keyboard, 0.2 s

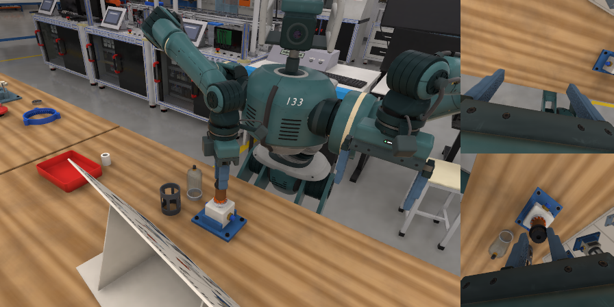R 2 421 572, 0 100 0, 26 0 -97, 33. L 278 316 423, 0 100 0, -83 0 56, 110. Base. Camera 560, 3 52 85, 100 -6 0

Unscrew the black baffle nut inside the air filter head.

R> d1 r1 e1 x33
